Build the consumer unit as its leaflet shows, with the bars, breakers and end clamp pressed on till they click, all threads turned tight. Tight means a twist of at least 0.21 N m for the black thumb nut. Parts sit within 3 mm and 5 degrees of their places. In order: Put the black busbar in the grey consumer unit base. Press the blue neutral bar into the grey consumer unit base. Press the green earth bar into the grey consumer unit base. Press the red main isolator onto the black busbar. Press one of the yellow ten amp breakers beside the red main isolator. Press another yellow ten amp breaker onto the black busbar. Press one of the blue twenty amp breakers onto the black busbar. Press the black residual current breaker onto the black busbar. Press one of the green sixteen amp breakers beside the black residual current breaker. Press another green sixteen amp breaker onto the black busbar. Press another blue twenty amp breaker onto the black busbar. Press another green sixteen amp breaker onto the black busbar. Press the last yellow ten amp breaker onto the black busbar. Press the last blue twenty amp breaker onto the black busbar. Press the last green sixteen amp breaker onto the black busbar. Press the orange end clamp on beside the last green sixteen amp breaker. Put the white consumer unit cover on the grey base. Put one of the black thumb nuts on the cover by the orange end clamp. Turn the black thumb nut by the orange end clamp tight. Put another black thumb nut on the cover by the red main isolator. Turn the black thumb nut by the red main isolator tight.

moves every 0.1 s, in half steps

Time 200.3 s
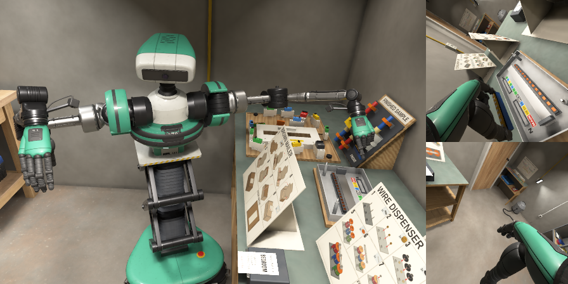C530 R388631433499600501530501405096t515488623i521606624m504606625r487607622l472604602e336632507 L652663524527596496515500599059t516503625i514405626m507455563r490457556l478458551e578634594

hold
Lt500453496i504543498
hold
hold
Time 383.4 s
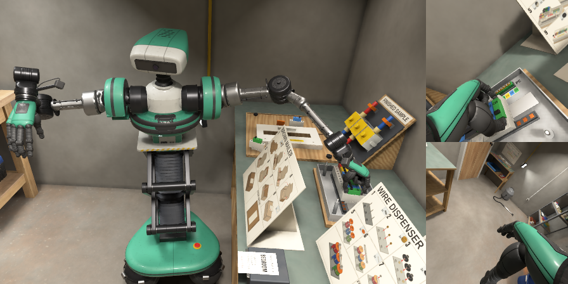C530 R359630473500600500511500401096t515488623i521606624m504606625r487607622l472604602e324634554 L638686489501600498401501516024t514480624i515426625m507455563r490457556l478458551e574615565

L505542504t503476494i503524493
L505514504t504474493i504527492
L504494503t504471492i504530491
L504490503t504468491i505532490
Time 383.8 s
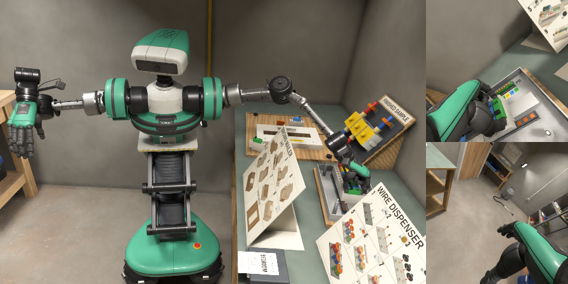C530 R360631472499600501511501401096t515488623i521606624m504606625r487607622l472604602e324634554 L638686489500600500401500516024t514481624i515427625m507455563r490457556l478458551e575614567

Lt503469491i504529491
Lt503472492i503524493
L499492498t501477494i501519495
Lt501486498i501512498
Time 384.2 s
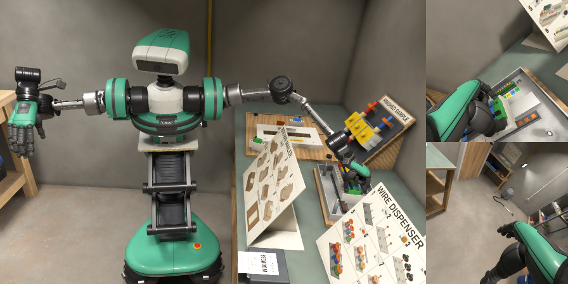C530 R360630472499600501511501401096t515488623i521606624m504606625r487607622l472604602e324634554 L639685490500600500401500516025t514482624i515427625m507455563r490457556l478458551e575614567

Lt501498500i501502500
Lt501501500i501500500
Lt501501500i501499500
Lt501501500i501498500
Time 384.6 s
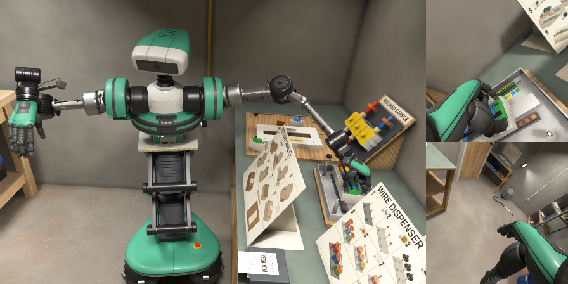C530 R360630472499600501511501401096t515488623i521606624m504606625r487607622l472604602e324634554 L639684489501600500401501516029t515484625i516425626m507455563r490457556l478458551e575614567

Lt500502500i500498500
Lt500507500i500493500m500501503r500501502l500501502
Lt500506500i499493500m500500506r500503504l500501503
Lt500504500m500500506r500502506l501503504
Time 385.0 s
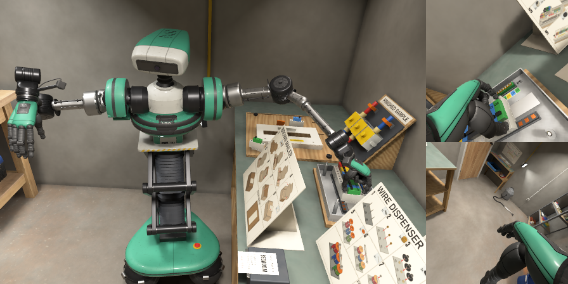C530 R360630472499600501511501401096t515488623i521606624m504606625r487607622l472604602e324634554 L639684489500600500401500516037t515490625i516419626m507456567r490459559l478459553e575614567

Li499498500m500500506r500501504l501501505
Lm500500505
Lt500499500m500500504r500500502l500500503
L500492500r500500502
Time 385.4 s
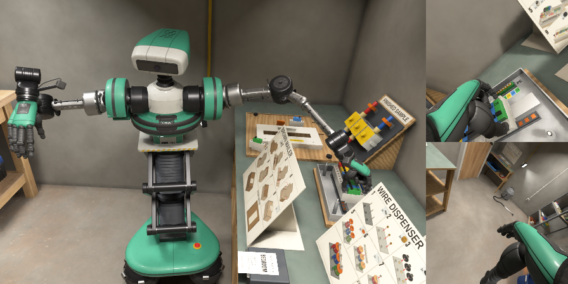C530 R360630472499600501511501401096t515488623i521606624m504606625r487607622l472604602e324634554 L639685489500600500401500516038t515490625i515418626m507456573r490460563l479461558e575614567

L500472500r500500502l500500502
L494444501r500500502
L482416505500502500500m500500501r500500502l500500501e498474526
L469396509500504500500e496466536
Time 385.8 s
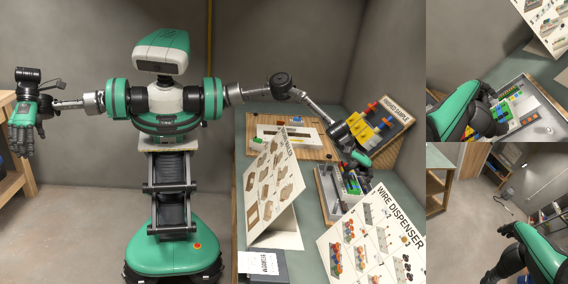C530 R360630472499600501511501401096t515488623i521606624m504606625r487607622l472604602e324634554 L636672490501600500401501516037t515489625i515418626m507456574r490460565l479461559e575611570

L459384512500506500500
L448384513503508501500
L434392516503512501500
L417406518503514501500
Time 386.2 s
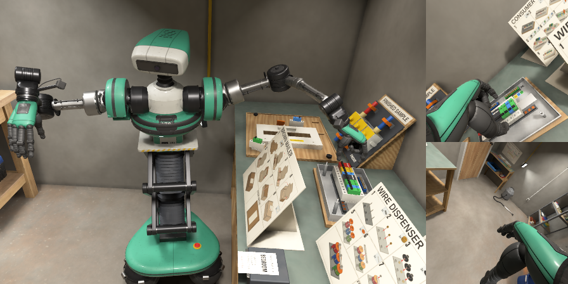C530 R360630472499600501511501401096t515488623i521606624m504606625r487607622l472604602e324634554 L625649493501600500403501523037t515489625i515418626m507456574r490460566l478461559e574605579

L401422521501516502500
L391434524501516502500e492486551
L386446527501516502500e490484550
L381456527502518499500
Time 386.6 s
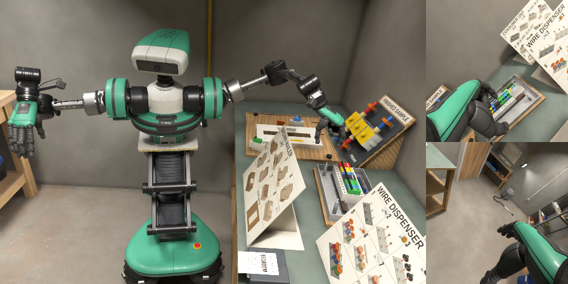C530 R360630472499600501511501401096t515488623i521606624m504606625r487607622l472604602e324634554 L603636498501600500406501533037t515489625i515418626m507456574r490460566l478461559e572603590

L375468528503518501500
L373478529501518502500
L373486529501520502500
L375492528501520502500e490492525
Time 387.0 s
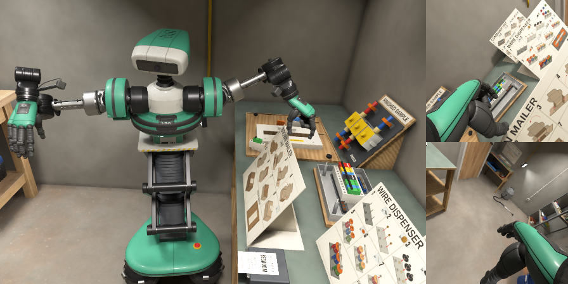C530 R360630472499600501511501401096t515488623i521606624m504606625r487607622l472604602e324634554 L578632503501600500411501545037t515489625i515418626m507456574r490460566l478461559e571602597

L377496527501518502500
L387498524501516502500
L411500519501514502500
L444502513
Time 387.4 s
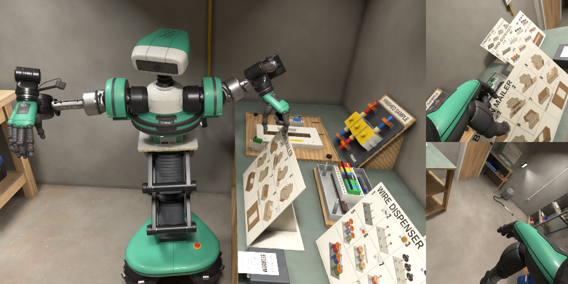C530 R360630472499600501511501401096t515488623i521606624m504606625r487607622l472604602e324634554 L558632508501600499416501554037t515489625i515418626m507456574r490460566l478461559e569600600

L474502506502504504500
L492500502501502502500
hold
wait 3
L499500498
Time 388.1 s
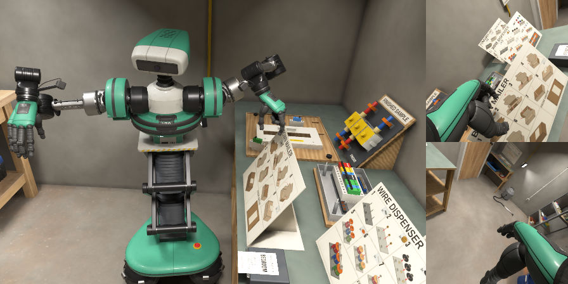C530 R360630472499600501511501401096t515488623i521606624m504606625r487607622l472604602e324634554 L556632508501600500416500555037t515489625i515418626m507456574r490460566l478461559e569600600

hold
hold
L498498501
hold
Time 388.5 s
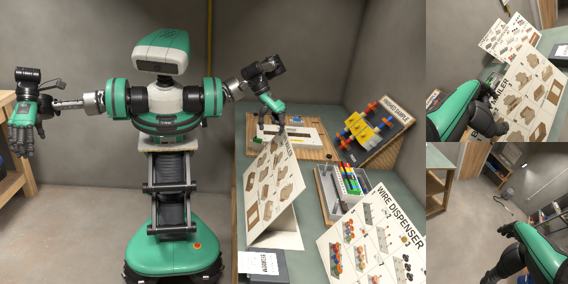C530 R360630472499600501511501401096t515488623i521606624m504606625r487607622l472604602e324634554 L556632508500600500416500555037t515489625i515418626m507456574r490460566l478461559e569599600

hold
B500500505
B500500515
B500500528
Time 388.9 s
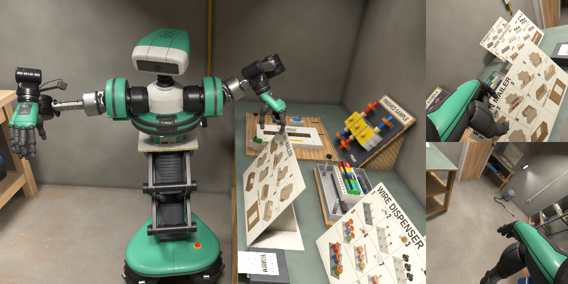C530 R363630470499600501513501401096t515488623i521606624m504606625r487607622l472604602e325634552 L557632511501600500415500553037t515489625i515418626m507456574r490460566l478461559e569599601

B500500541
B500500553
B501500563
B501500570
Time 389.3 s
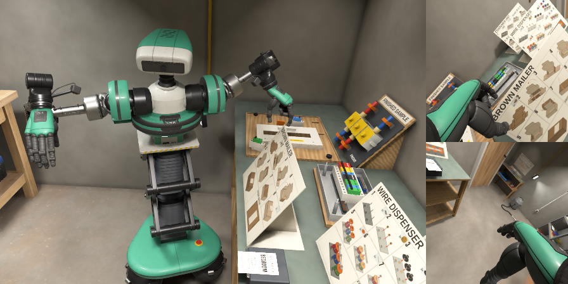C530 R383630458499600501528501404096t515488623i521606624m504606625r487607622l472604602e331634535 L568632529500600500408500539037t515489625i515418626m507456574r490460566l478461559e566599618

B501500576
B500500580
L501500502 B500500582
B500500582
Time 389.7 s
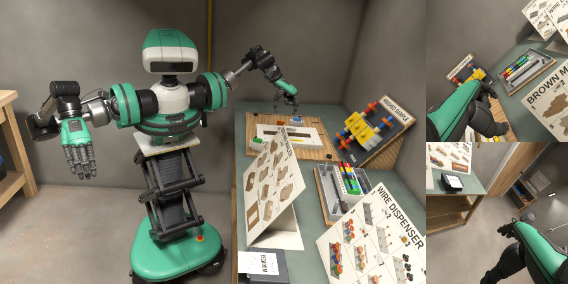C530 R414630446499600500549501413096t515488623i521606624m504606625r487607622l472604602e346634510 L579632557500600500401500517037t515489625i515418626m507456574r490460566l478461559e557599643

B501500579
B501500573
B501500565
B500500556
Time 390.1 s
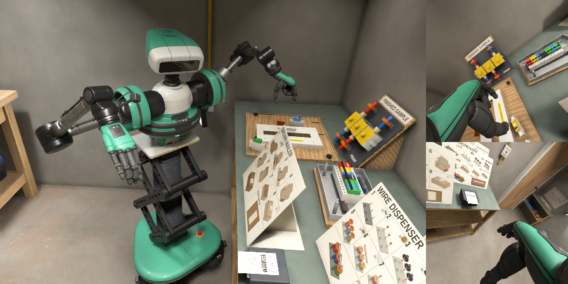C530 R443630442499600500566501425096t515488623i521606624m504606625r487607622l472604602e365634490 L583632583500600500400500497037t515489625i515418626m507456574r490460566l478461559e543600664

B500500546
B500500534
B501500521
hold
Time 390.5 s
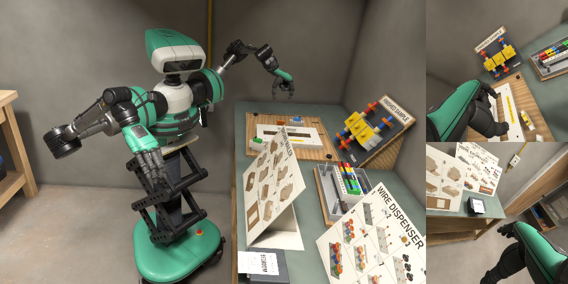C530 R456630442499600500572501431096t515488623i521606624m504606625r487607622l472604602e376634481 L583632595500600500401500488037t515489625i515418626m507456574r490460566l478461559e535600673

hold
hold
hold
hold
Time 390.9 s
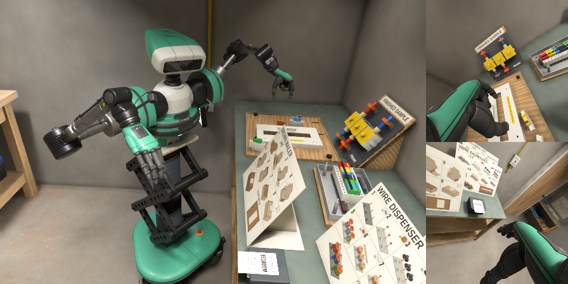C530 R456630442499600500572501431096t515488623i521606624m504606625r487607622l472604602e376634481 L583632595500600500401500488037t515489625i515418626m507456574r490460566l478461559e535600673

hold
hold
L501524502
L500554504
L500588504
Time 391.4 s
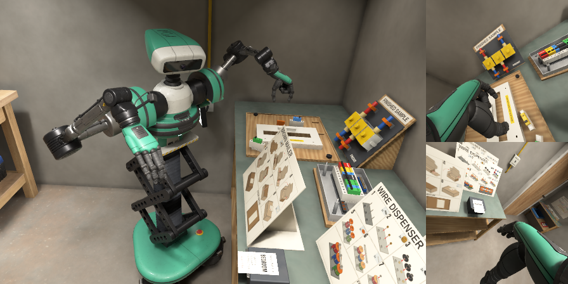C530 R456630442499600500572501430096t515488623i521606624m504606625r487607622l472604602e376634481 L583637595500600500401500489037t515489625i515418626m507456574r490460566l478461559e535602674

L499610503500498500500e498518510
L501624502
L500626500
L500622500
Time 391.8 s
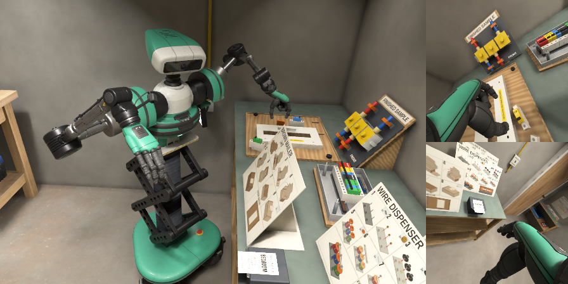C530 R456630442499600500572501430096t515488623i521606624m504606625r487607622l472604602e376634481 L583661596500600500401500488037t515489625i515418626m507456574r490460566l478461559e536605675

L500616500
L500594500
L500566500
L500534500
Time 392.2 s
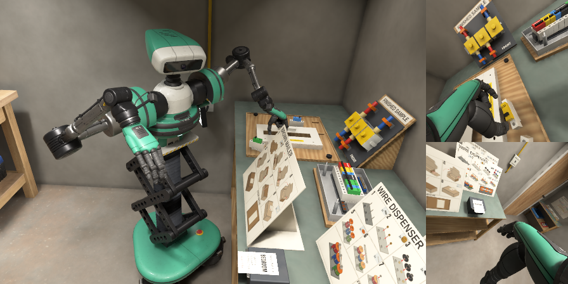C530 R456630442499600500572501430096t515488623i521606624m504606625r487607622l472604602e376634481 L583679596500600500401500488037t515489625i515418626m507456574r490460566l478461559e541608673

hold
hold
hold
hold
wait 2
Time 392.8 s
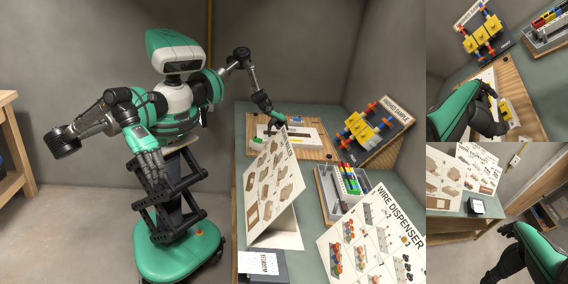C530 R456630442499600500572501430096t515488623i521606624m504606625r487607622l472604602e376634481 L583682596500600500401500488037t515489625i515418626m507456574r490460566l478461559e541609673

hold
L501500502
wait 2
L500498500
L503508501
L505526502
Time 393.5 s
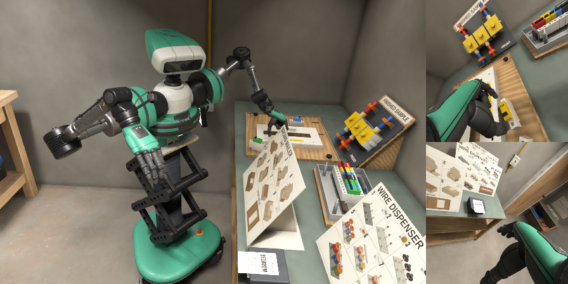C530 R456630442499600500572501430096t515488623i521606624m504606625r487607622l472604602e376634481 L583682596500600500401500488037t515489625i515418626m507456574r490460566l478461559e541609673

L506540504500498500500
L505544502
L503532501
L500516500
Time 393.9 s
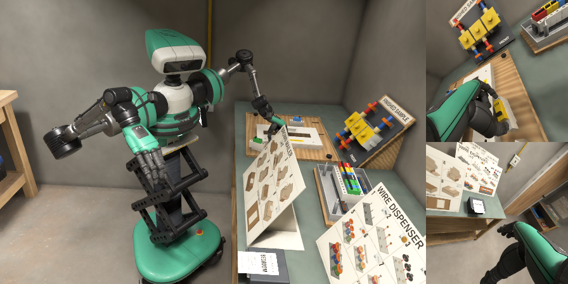C530 R456630442499600500572501430096t515488623i521606624m504606625r487607622l472604602e376634481 L584690596500600500401500487037t515489625i515418626m507456574r490460566l478461559e544612672

hold
hold
hold
Lt500498500i500502500
Lt500492500i500508500
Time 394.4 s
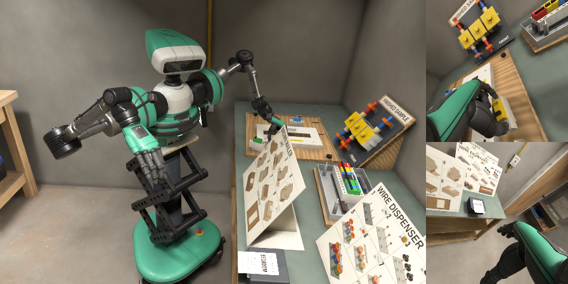C530 R456630442499600500572501430096t515488623i521606624m504606625r487607622l472604602e376634481 L584691596500600500401500487037t515489625i515418626m507456574r490460566l478461559e544612672

Lt500499500i500501500
Lt500492499i500508499m500500499r500500499
Lt501490499i501509499m500500498r500500498l501500498
Lt501489499i501511499m500500497
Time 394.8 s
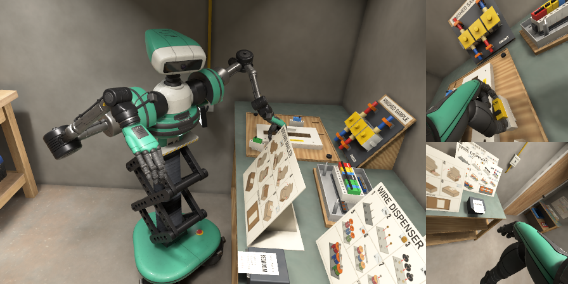C530 R456630442499600500572501430096t515488623i521606624m504606625r487607622l472604602e376634481 L584691596500600500401500487027t515482624i515425625m507456574r490460565l479461559e544612672

Lt501489498i501510498r500500498
Lt501487498i501512498m500500498l500500499
L500496500t500486498i501514498r500499498
L498478501t500485497i501515497m500500498l500499499
L498454501t501483497i502516497l500499499
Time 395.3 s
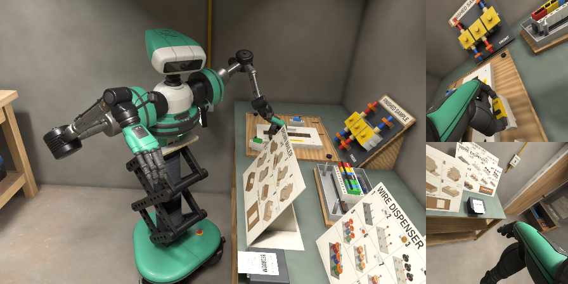C530 R456630442499600500572501430096t515488623i521606624m504606625r487607622l472604602e376634481 L584689596500600500401500487025t515481624i515426625m507456570r490459562l479460557e544612672

L500422500t501482496i502518496l500500499
L504398500t501481496i502519496m500500499r500500499l500500499
L526388502500498500500t502480496i502520495m500500498r500500498l500500498
L551398508500494500500t502479496i503521495
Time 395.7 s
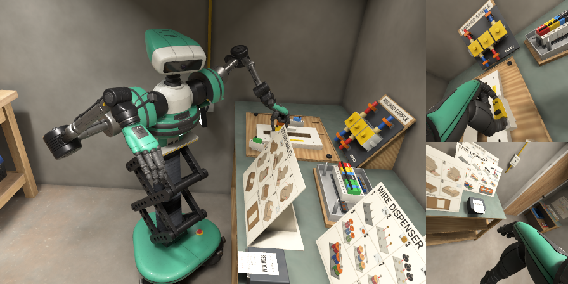C530 R456630442499600500572501430096t515488623i521606624m504606625r487607622l472604602e376634481 L586671596501600500401501487025t515481624i515426625m507456569r490459561l479460555e538606674

L587434512500492500500t502478495i503522494m500500497r499499498l500499498
L611472515500488500500t502477495i503523494r499499498l500499498e538528483
L625494517500488500500t502476494i502524493m500500497r500499498e552546474
L625500517500488500500t502477494i502522494r500499498l500499498e557568471
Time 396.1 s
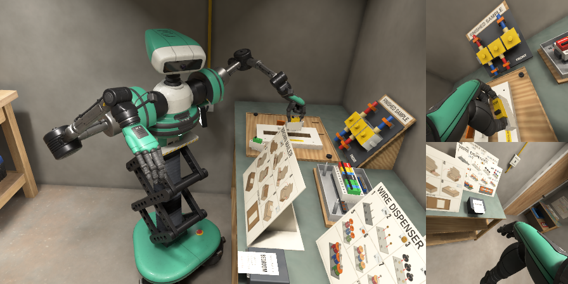C530 R456630442499600500572501431096t515488623i521606624m504606625r487607622l472604602e376634481 L607662599500600500402500479024t515481624i515427625m507456566r490458558l478459553e545612671

L607502517500488500500t502479495i502521495m500499498r500499498e546554472
L588504518499488498500t502480495i503520495m500499498e527500470
L579500514501490497500t501482496i503518496r500499499e515448463
L590498513501490497500e518432448
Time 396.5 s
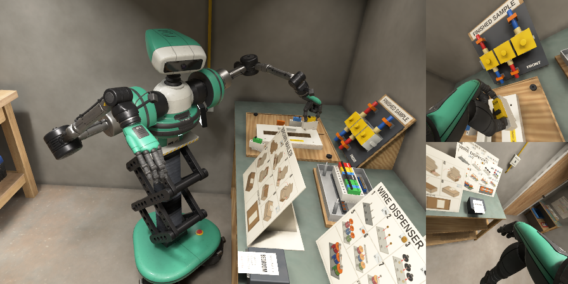C530 R456630442499600500572501431096t515488623i521606624m504606625r487607622l472604602e376634481 L624663602499600500404499473025t515481624i515427625m507455563r490457557l478458552e551614665

L604498514499488498500l500500499
L598498513499490498500t501481496i502519496r500500499
L576500508499492498500t501480496i502520495
L545500504
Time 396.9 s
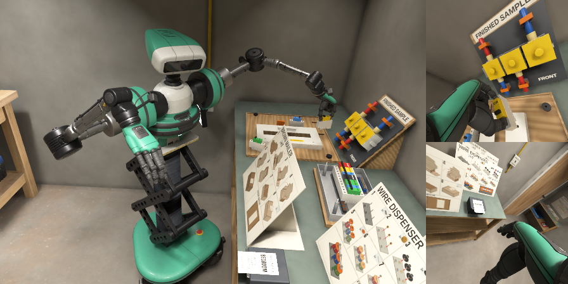C530 R456630442499600500572501430096t515488623i521606624m504606625r487607622l472604602e376634481 L644662604499600500406499466025t515481624i515426625m507455563r490457556l478458551e557605652

L519500502500498496500t501481496i502519496
hold
Lt502482496i502518496
hold
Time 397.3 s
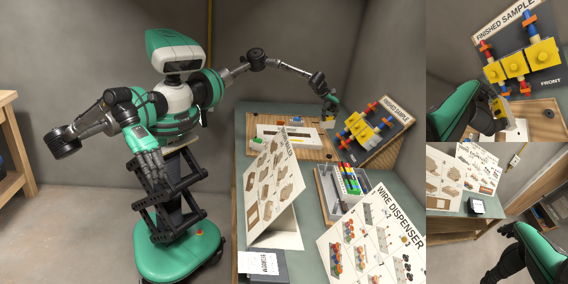C530 R456630442499600500572501430096t515488623i521606624m504606625r487607622l472604602e376634481 L647662604500600500406500465025t515481624i515426625m507455563r490457556l478458551e557605651

Lt502483497i502517496
Lt501483497
L498500501
Lt501482496i502518496
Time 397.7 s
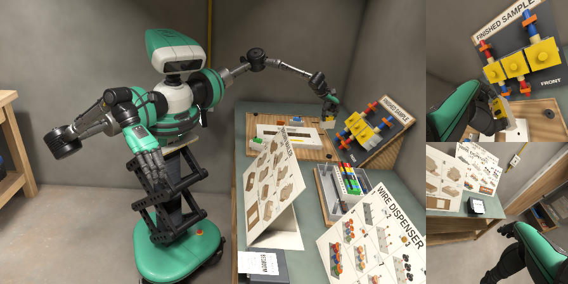C530 R456630442499600500572501430096t515488623i521606624m504606625r487607622l472604602e376634481 L647663604501600500406501465025t515481624i515427625m507455563r490457556l478458551e557605651

hold
hold
B500500498
B502499490
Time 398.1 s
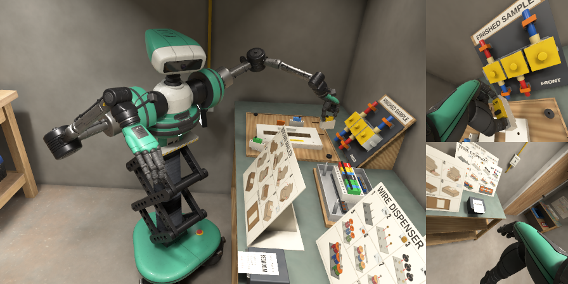C530 R456630442499600500572501430096t515488623i521606624m504606625r487607622l472604602e376634481 L647663604501600500406501465025t515481624i515427625m507455563r490457556l478458551e557605651

B504497477
B506495461
B508493447
B510492436
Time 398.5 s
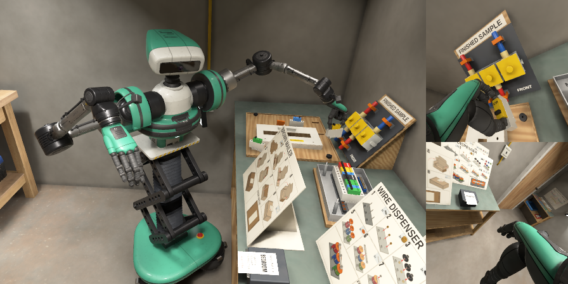C530 R439630439499600500563501422096t515488623i521606624m504606625r487607622l472604602e366634486 L648663577500600500403500477025t515481624i515427625m507455563r490457556l478458551e563605637

B512491428
B512490423
B512489422
B512490424
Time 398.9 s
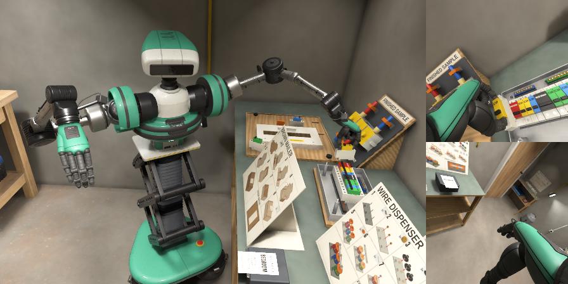C530 R407630438499600500545501411096t515488623i521606624m504606625r487607622l472604602e347634500 L641663528500600500400500498025t515481624i515427625m507455563r490457556l478458551e571605606

B511491430
B509492438
B508493450
B506496463
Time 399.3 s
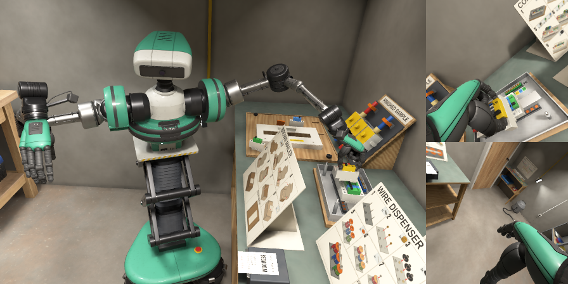C530 R383630442499600501529501404096t515488623i521606624m504606625r487607622l472604602e333634514 L629663492501600500401501515025t515481624i515427625m507455563r490457556l478458551e573605579

B503498479
hold
hold
hold
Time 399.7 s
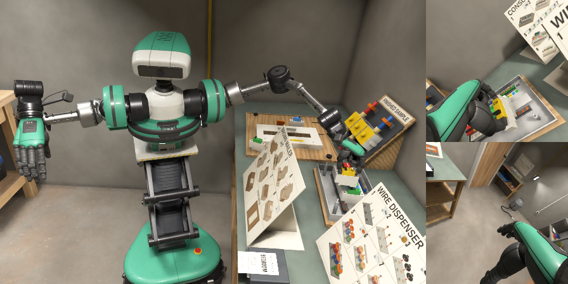C530 R380630444499600501527501404096t515488623i521606624m504606625r487607622l472604602e331634518 L627663488501600500401501517025t515481624i515427625m507455563r490457556l478458551e573605573

hold
hold
L521504492
L542512485498498501500
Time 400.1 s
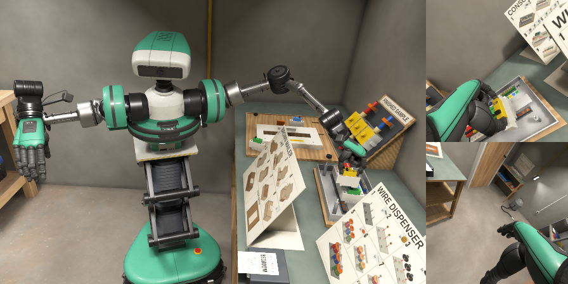C530 R380630443499600501527501404096t515488623i521606624m504606625r487607622l472604602e331634518 L629663487500600500401500517025t515481624i515427625m507455563r490457556l478458551e573605572

L556532483
L552552483497498499500
L533570490
L514576497
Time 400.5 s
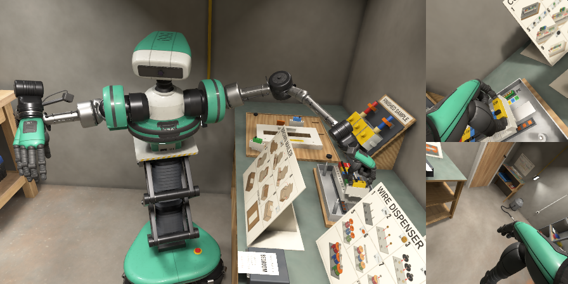C530 R380630443499600501527501404096t515488623i521606624m504606625r487607622l472604602e331634518 L637675484500600499401500516025t515481624i515427625m507455563r490457556l478458551e573608564

L503566505
L501550506
L500534504
L499522503
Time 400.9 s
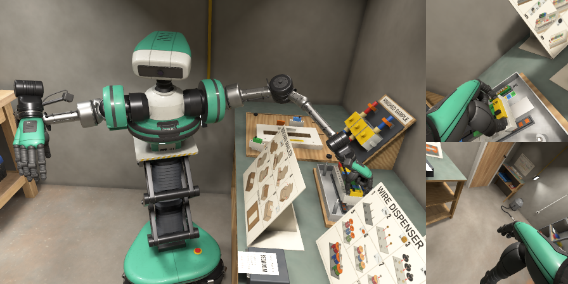C530 R380630443499600501527501404096t515488623i521606624m504606625r487607622l472604602e331634518 L638685485500600499401501516025t515481624i515427625m507455563r490457556l478458551e574611562

L498510501
L500502500t502481496i502519496
hold
Lt502480496i502519495
L500504500t502481496
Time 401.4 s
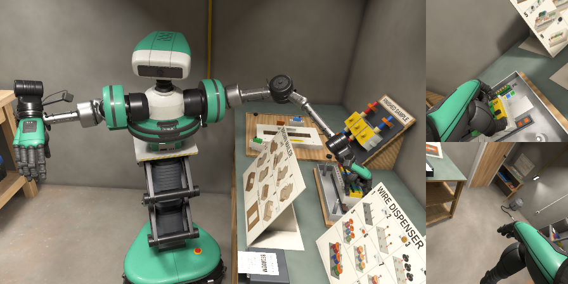C530 R380630443499600501527501404096t515488623i521606624m504606625r487607622l472604602e331634518 L638686485500600498401501516025t515481624i515427625m507455563r490457556l478458551e574612562

L500518500t502482496i502517496
L500534500
L501544502t502479496i503519496
L502552504t502475494i503523494
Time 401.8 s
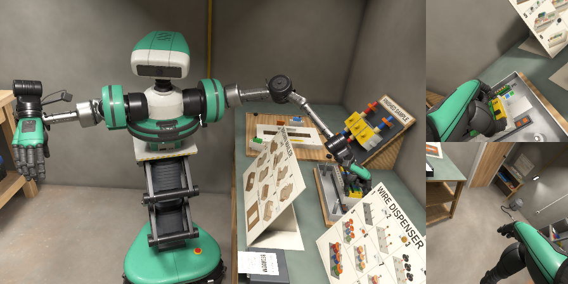C530 R379630444500600500527500404096t515488623i521606624m504606625r487607622l472604602e331634518 L637686485501600497401502516025t514481624i514427625m507455563r490457556l478458551e574612561

L504554503t503471493i504528492
L505550502t503471492i504529491
L506524504
L505498504i505528492
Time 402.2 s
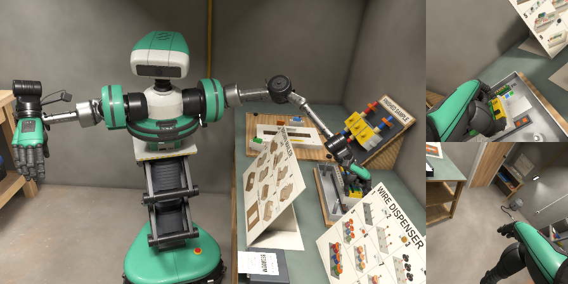C530 R379631444500600500527500404096t515488623i521606624m504606625r487607622l472604602e331634518 L637686485501600497401501516025t514480624i514426625m507455563r490457556l478458551e574613561

L504492503
Lt503473493i504525493
Lt503476495i503520495
L500492500t502480496i502516496
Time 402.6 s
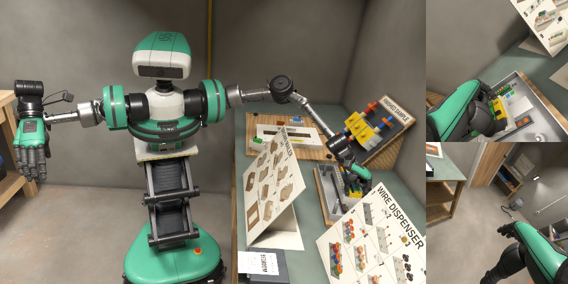C530 R380630443499600501527501404096t515488623i521606624m504606625r487607622l472604602e331634518 L638686485500600499401500516025t515482624i515428625m507455563r490457556l478458551e574612562

L500494500t501486498i501511498
Lt500495499i500504499
Lt500500499i500499500
Lt500501500i500499500
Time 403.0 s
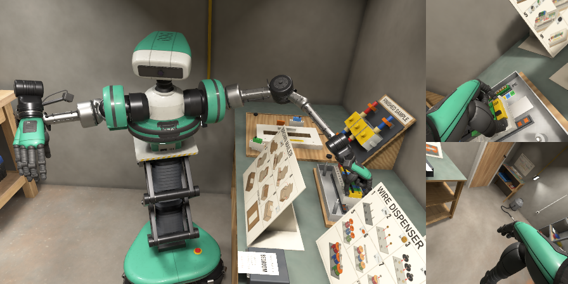C530 R380630443499600501527501404096t515488623i521606624m504606625r487607622l472604602e331634518 L638686485500600498401501516028t515483624i515426625m507455563r490457556l478458551e574612562

Lt500501500i500499500
Lt500501500i500498500
Lt500505500i500494500m500501502r500501501l500501501
Lt500506500i500492500m500501505r500501502
